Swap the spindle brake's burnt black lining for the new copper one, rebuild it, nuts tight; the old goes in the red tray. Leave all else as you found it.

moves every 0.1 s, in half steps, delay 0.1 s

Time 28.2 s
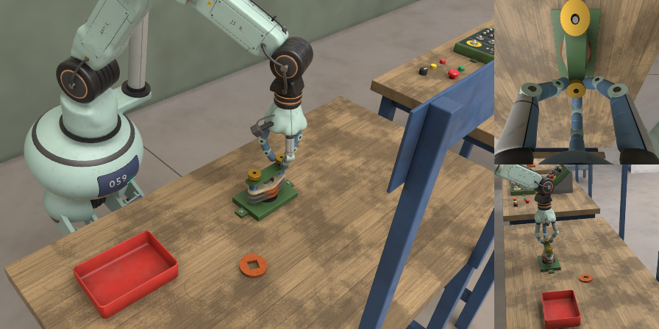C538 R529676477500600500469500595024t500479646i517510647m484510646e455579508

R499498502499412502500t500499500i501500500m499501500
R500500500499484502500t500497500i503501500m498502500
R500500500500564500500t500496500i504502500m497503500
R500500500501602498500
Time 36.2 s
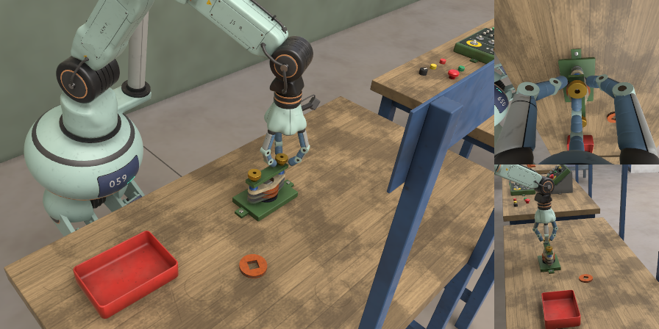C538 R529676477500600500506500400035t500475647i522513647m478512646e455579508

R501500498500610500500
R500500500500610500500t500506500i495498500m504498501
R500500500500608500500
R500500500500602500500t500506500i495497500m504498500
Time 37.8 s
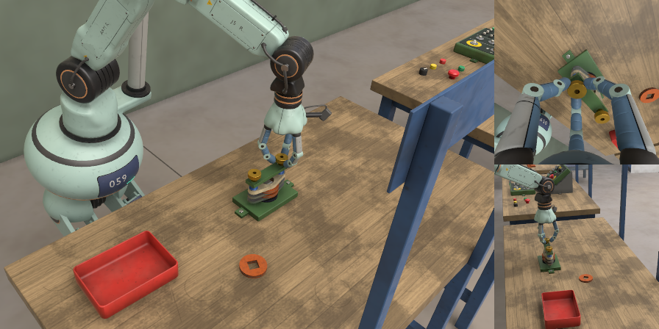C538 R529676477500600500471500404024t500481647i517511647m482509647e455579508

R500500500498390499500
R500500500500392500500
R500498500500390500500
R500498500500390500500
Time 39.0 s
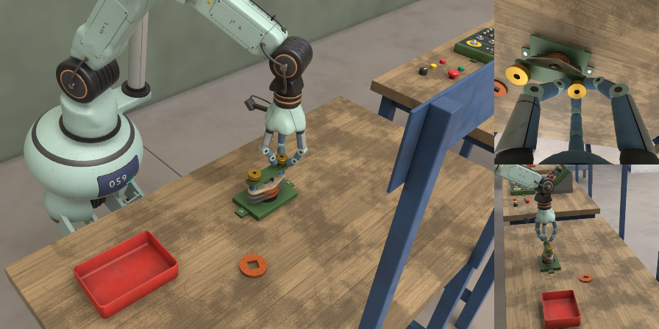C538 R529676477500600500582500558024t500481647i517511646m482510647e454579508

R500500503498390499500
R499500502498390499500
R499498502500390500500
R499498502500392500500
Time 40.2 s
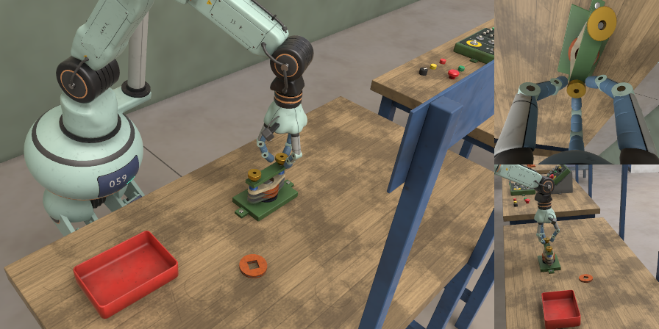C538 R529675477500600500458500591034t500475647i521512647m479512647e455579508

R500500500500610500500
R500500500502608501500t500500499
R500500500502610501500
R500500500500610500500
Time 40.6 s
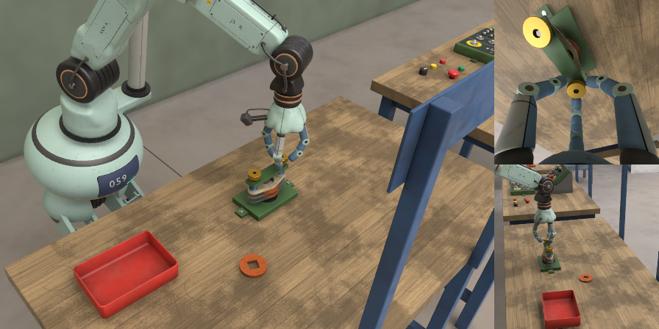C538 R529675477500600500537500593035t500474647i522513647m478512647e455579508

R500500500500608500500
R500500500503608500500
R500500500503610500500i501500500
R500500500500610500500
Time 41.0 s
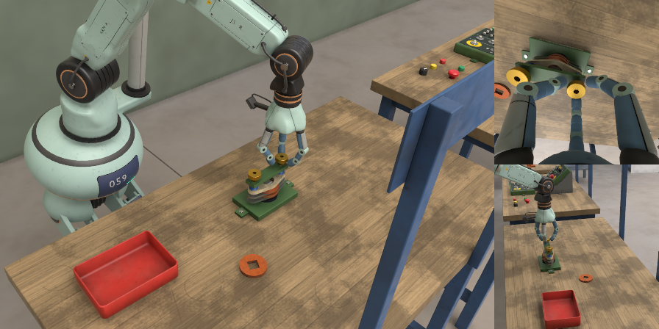C538 R529675477500600500594500535035t500474646i522513647m478512647e455579508

R500500500500608500500
R500500500502608501500
R498500499502610501500
R500500500500610500500
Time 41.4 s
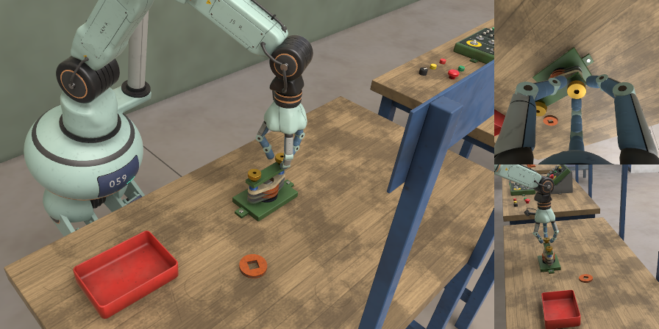C538 R529675477500600500589500455035t500474646i522513647m478512647e455579508

R500500500500610500500
R500500500500608500500
R500500500500610500500
R500500500501608498500
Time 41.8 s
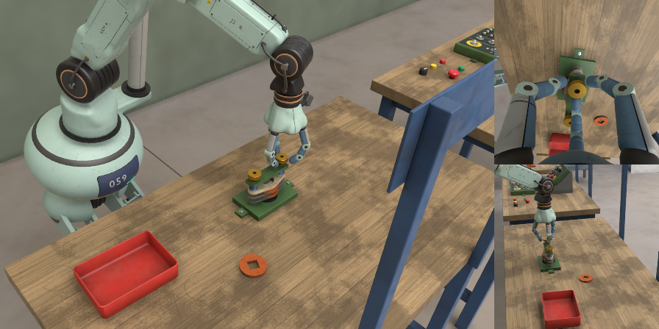C538 R529675477500600500528500404035t500474646i522513647m478512647e455579508

R500500500503608500500
R500500500502608501500
R500500500500608500500t500505500i495497500m505497500
R500500500500610500500
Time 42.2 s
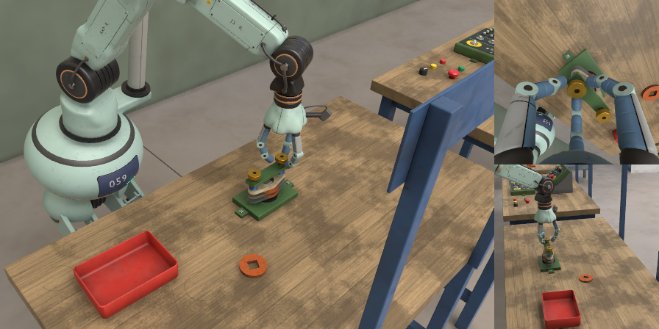C538 R529675477500600500448500414035t500474646i522513647m478512647e455579508

R500500500500602500500t500505500m505497500
R500500500500564500500t500505500m505497500
R500500500t500502499i496498498m504498498
Rt500506497i490496495m509494495
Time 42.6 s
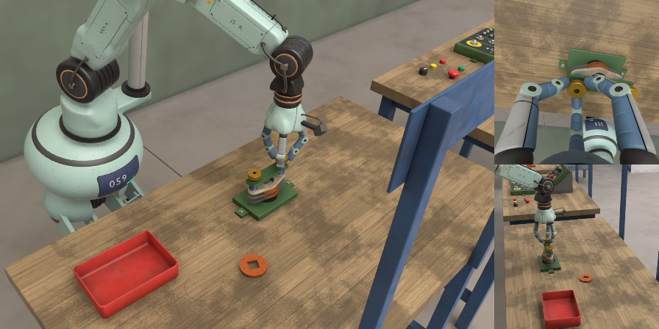C538 R529675477500600500406500466027t500479647i519510647m482511648e454579508

Rt500510495i485493493m513491492
R500500500500492500500i485493493m514491492
R500498500500454500500
R500498500500414500500t500510496
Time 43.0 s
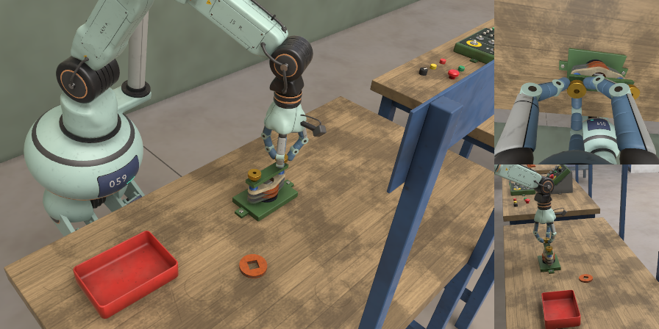C538 R529676477500600500406500465024t500480646i518510646m483510646e454579508

R500498500500396500500
R500498500500392500500i487492494
R500498500498392499500
R500498500498392499500
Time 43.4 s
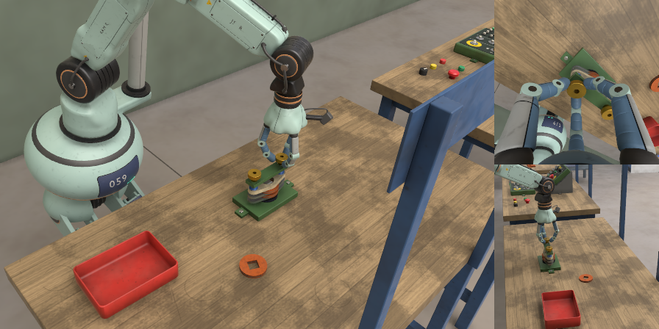C538 R529675477500600500453500412024t500480646i517511646m483509646e455579508

R499498502500390500500
R500500500500390500500
R500500500500390500500
R499498502498392499500
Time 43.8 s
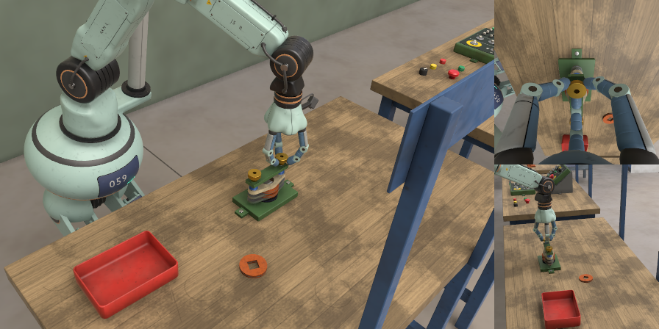C538 R529675476500600500533500405024t500480646i517511647m483509646e455579508

R499498502498392499500
R499498502500390500500i488491493m515493493
R500500500499390502500
R500500500497390500500
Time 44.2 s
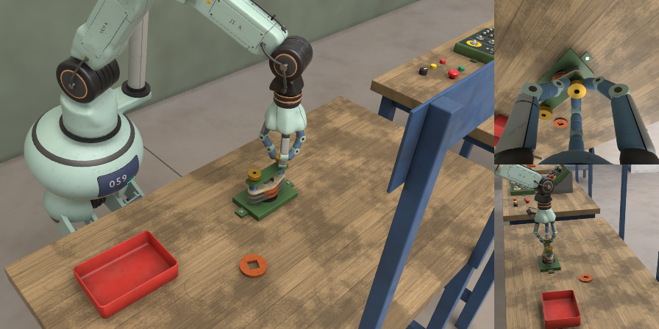C538 R529675477500600500591500459024t500480646i517511647m482509647e454579508

R499498502498390499500
R500498500500390500500
R500498500500390500500
R500498500500390500500
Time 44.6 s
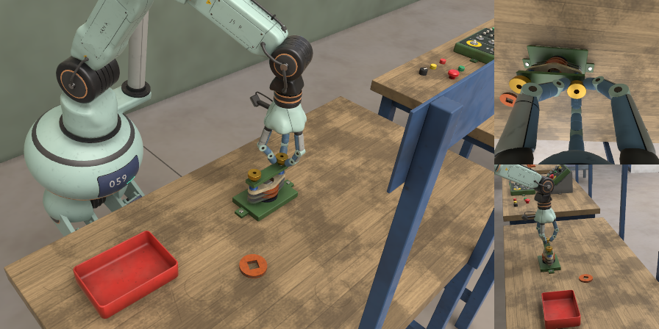C538 R529675477500600500592500539024t500480646i517510646m482509647e455579508

R500500500498392499500
R500500500498390499500
R499498502500390500500
R500498500499392502500
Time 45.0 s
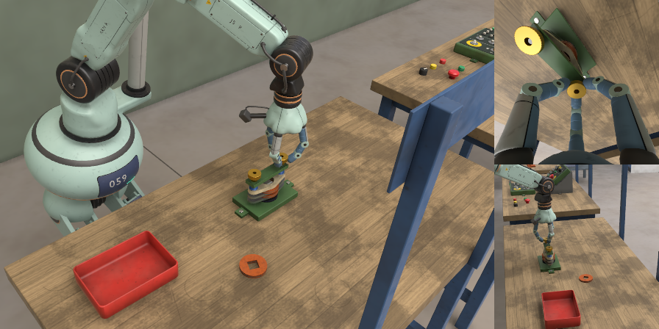C538 R529675477500600500534500594024t500480646i517510646m483509647e454579508

R500500500498392499500
R499498502498390499500t500507497i491493496m512495495
R500498500498392499500t500503499i497498499m504498499
R500500500500406500500t500499500i501501500m499501500
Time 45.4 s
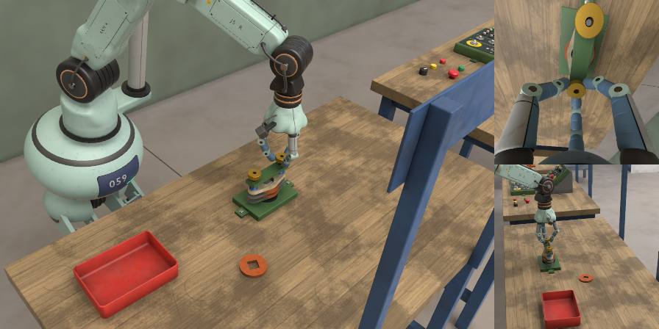C538 R529675477500600500454500589024t500480646i517510646m483509647e454579508

R500500500500482500500t500497500i502502500m497502500
R500500500500564500500t500496500i503502500m496502500
R500500500500602500500
R500500500502610501500t500499500m498501500
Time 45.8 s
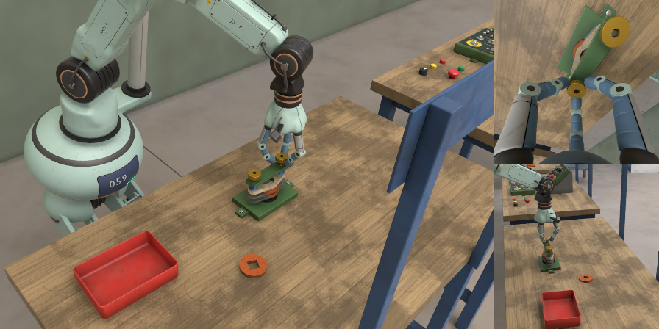C538 R529675477500600500441500580030t500477646i520512647m480511647e454579508

R500500500502610501500i501500500
R500500500500610500500t500499500i501500500
R500500500500608500500t500499500
R500500500502610501500m500501500
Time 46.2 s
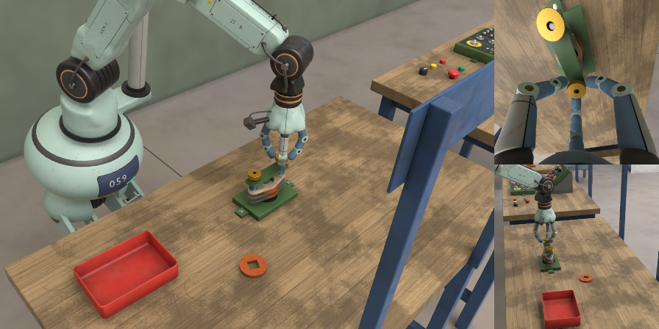C538 R529675477500600500519500598034t500475647i521512647m478512647e455579508

R500500500502608501500
R500500500500610500500
R500500500500610500500
R500500500500608500500
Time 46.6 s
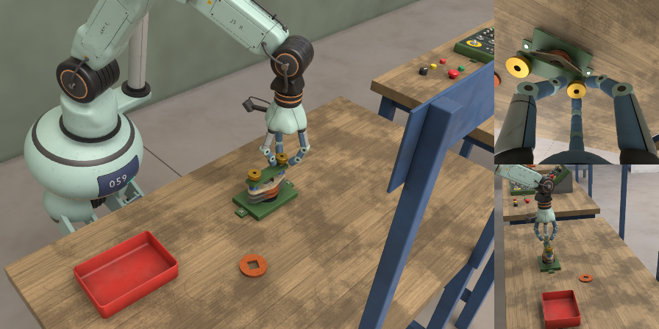C538 R529675477500600500585500552035t500474647i522513647m478513647e455579508

R500500500501608498500
R500500500501608498500
R500500500502608501500
R500500500502608501500
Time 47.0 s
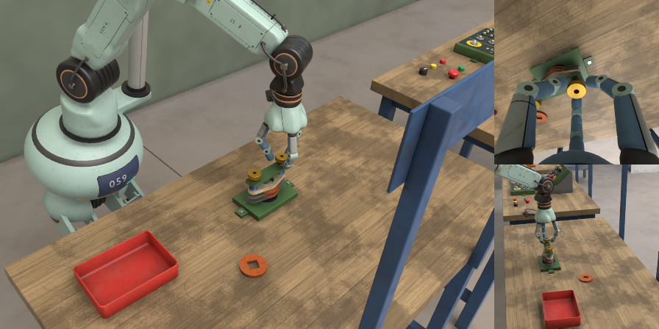C538 R529675477501600500596499473035t500474647i522513647m478513647e454579508

R500500500500608500500
R500500500500610500500
R500500500500610500500
R500500500501608498500
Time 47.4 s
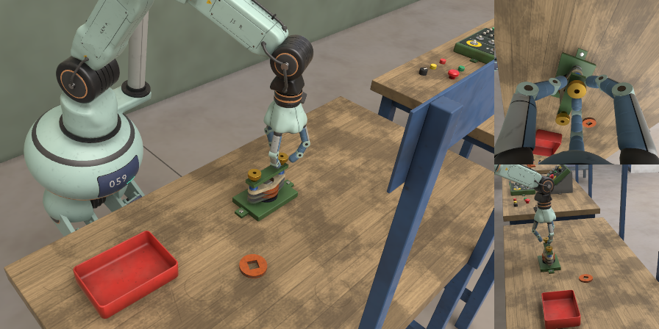C538 R529675477500600500545500411035t500474647i522513647m478513647e455579508

R500500500501610498500
R500500500502610501500
R500500500502610501500
R500500500500608500500t500505500i495497500m505497500
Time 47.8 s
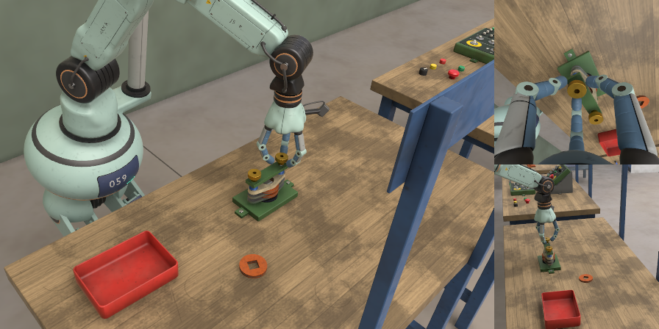C538 R529675477500600500465500406035t500474647i522513647m478513647e455579508

R500500500500610500500
R500500500500600500500t500505500i495497500m505497500
R500500500500564500500t500505500i499500499m502499499
Rt500504498i494497497m506496497
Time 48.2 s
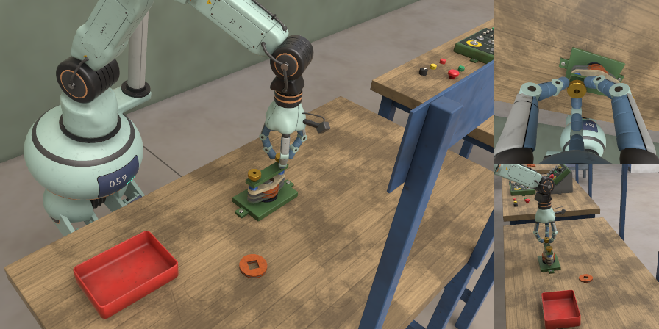C538 R529675477500600500409500459027t500478647i519510648m481511648e455579508

Rt500507496i489494494m511493494
R500500500500500500500i488494494
Ri489495495
R500498500500492500500
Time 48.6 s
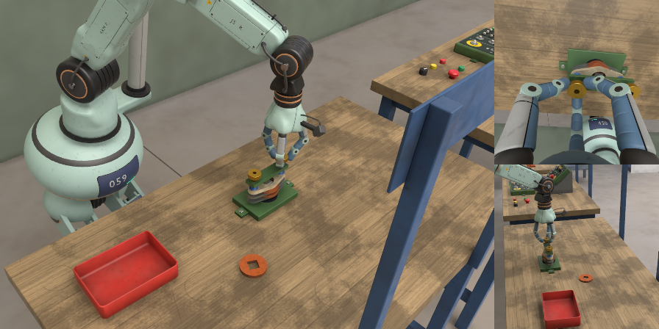C538 R529675477500600500405500469025t500480646i518510646m483510646e455579508

R500498500500454500500
R500498500500414500500
R500498500500394500500
R500498500500392500500t500508497i489493495m512494495
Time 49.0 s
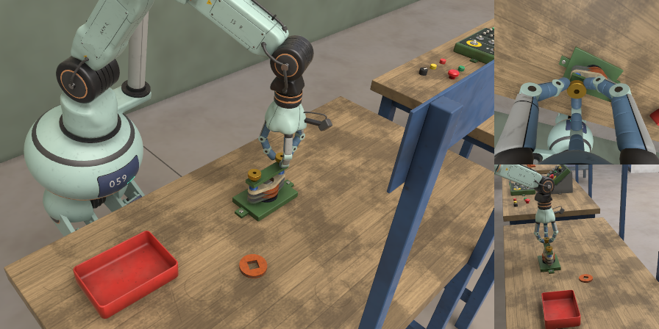C538 R529675477500600500427500432025t500480646i517511646m482509646e455579508

R500498500498390499500t500509497i488492494m513493494
R500498500498390499500t500510496i487491493m515493493
R500498500500390500500
R500498500500392500500
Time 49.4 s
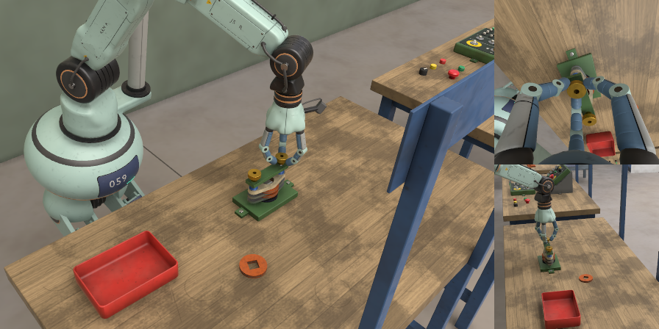C538 R529675477500600500501500400024t500480646i517510646m482509647e455579508

R500498500500390500500
R500498500500390500500
R500498500498390499500
R500498500498390499500
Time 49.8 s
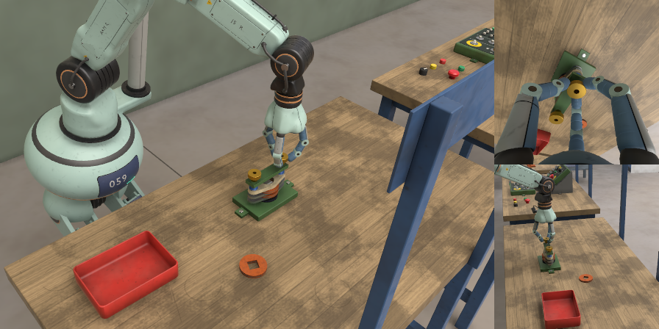C538 R529675477500600500574500433024t500480646i517510646m483510647e455579508

R499498502500392500500
R500500500500392500500
R500500500500390500500
R499498502498390499500
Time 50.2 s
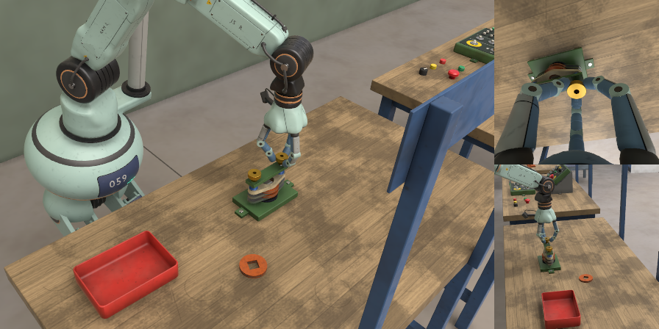C538 R529675476500600500600500509024t500480646i518509646m483510647e455579508

R500500500498390499500
R500500500499392502500
R500500500499392502500
R500500500498392499500
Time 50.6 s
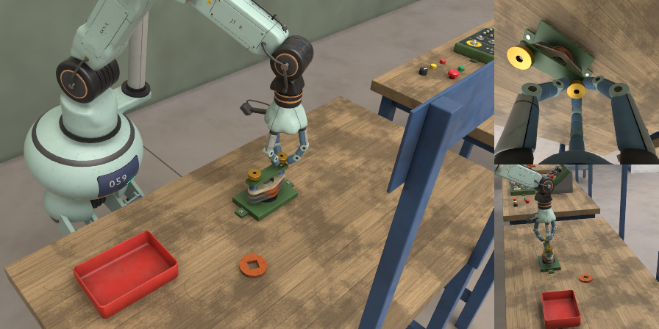C538 R529675477500600500561500580024t500480646i518509646m483510647e455579508

R500498500498392499500
R500498500500390500500
R500498500500392500500
R500496500498390499500
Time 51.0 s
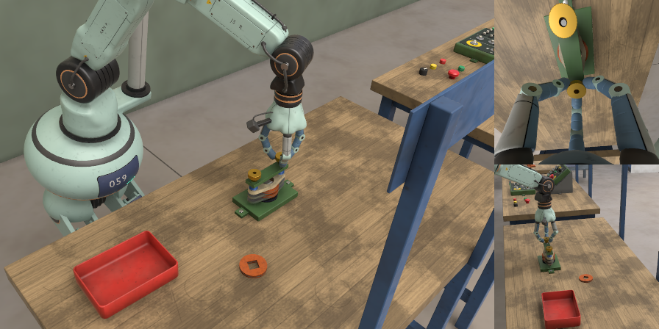C538 R529675477500600500483500599024t500480646i518509646m483510646e455579508

R500494500498390499500
R499496502500398500500
R500498500500436500500
hold
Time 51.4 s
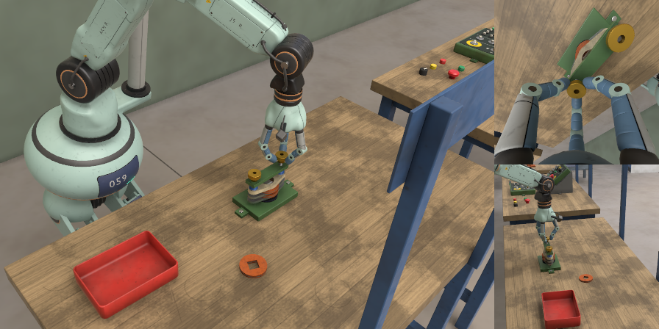C538 R529674477500600500420500560024t500480646i518509646m483510646e454579508

Rt500509496i488494495m511493494
R500500500500500500500t500507497i490496496m509494495
hold
R500498500i490495496
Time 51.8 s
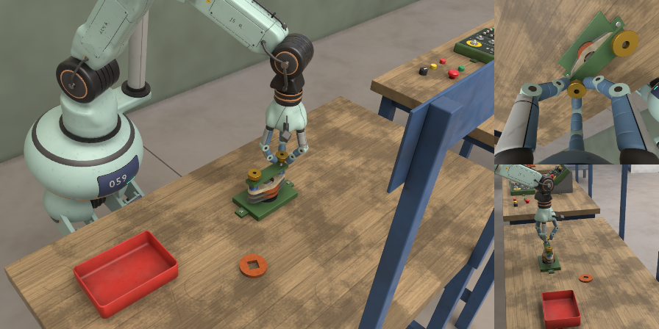C538 R529674477500600500417500556024t500480646i518510646m483510646e454579508

R500490500
R498480499
R497474500
R500472503500506500500t500508497i489493495m511494495
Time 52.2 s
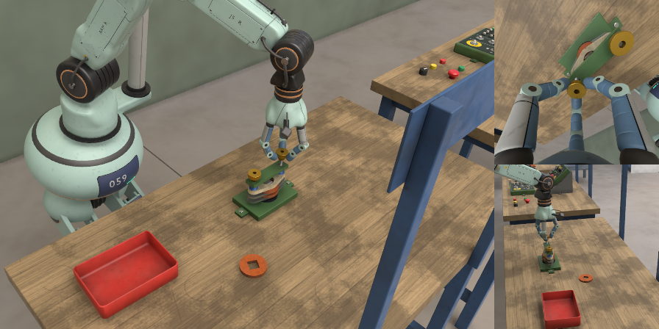C538 R529671476500600500417500557025t500480646i518510647m483510646e454578509

R508470506500534500500t500509496i488493494m513493494
R515472513500566500500t500510495i486492493m514492493
R523480522500588500500
R529488530502598501500
